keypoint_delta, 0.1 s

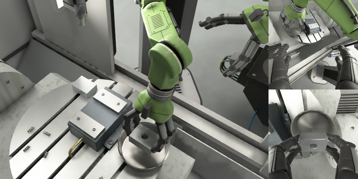R 35 653 363, -18 95 -24, 81 1 -59, 63, tips 18 -39 146, 18 40 146, -18 40 146, -18 -39 146. L 224 488 534, -72 69 0, -34 -36 87, 126, tips 18 74 147, 18 -74 147, -18 -74 147, -18 74 147. Camera 742, 1 78 63, 100 -1 0

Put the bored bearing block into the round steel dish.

R499500501512500491489500508t500533490i500452482m500454484r500546483 L500500500
